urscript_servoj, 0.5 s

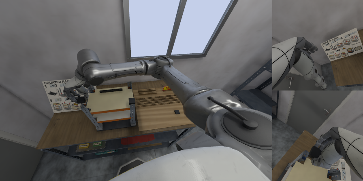R joints 73 30 -61 118 67 -68 25, 521 128 1210, 1 2 -100, 26 97 2, 32, tips 15 27 134, 25 75 135, 7 76 135, -11 71 131. L joints 44 95 -8 121 90 -87 42, 537 443 1433, 0 0 -100, -100 0 0, 104, tips 9 10 133, 25 -112 135, 7 -113 135, -11 -113 131. Torso joints 901. Base. Head -23 47. Camera 130 -28 1599, 63 -27 -73, -39 -92 0
servoj([1.2758, 0.5197, -1.0679, 2.0581, 1.1701, -1.1809, 0.4396]) # right
rq_move(176) # right
set_thumb([0.015, 0.027, 0.134]) # right
set_index([0.025, 0.075, 0.135]) # right
set_middle([0.007, 0.076, 0.135]) # right
set_ring([-0.011, 0.071, 0.131]) # right
servoj([0.7639, 1.6663, -0.1409, 2.1052, 1.5754, -1.5114, 0.7370]) # left
rq_move(0) # left
set_thumb([0.009, 0.010, 0.133]) # left
set_index([0.025, -0.112, 0.135]) # left
set_middle([0.007, -0.113, 0.135]) # left
set_ring([-0.011, -0.113, 0.131]) # left
set_torso([0.901])
set_base([0.000, 0.000, 0.0000])
set_head([-0.3975, 0.8187])

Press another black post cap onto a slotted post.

servoj([1.2335, 0.5038, -1.1113, 2.0961, 1.0799, -1.1812, 0.4890]) # right
rq_move(212) # right
set_thumb([0.015, 0.043, 0.130]) # right
set_index([0.025, 0.067, 0.133]) # right
set_middle([0.006, 0.069, 0.134]) # right
set_ring([-0.011, 0.072, 0.131]) # right
servoj([0.7646, 1.6655, -0.1418, 2.1051, 1.5746, -1.5117, 0.7370]) # left
set_head([-0.4000, 0.8197])
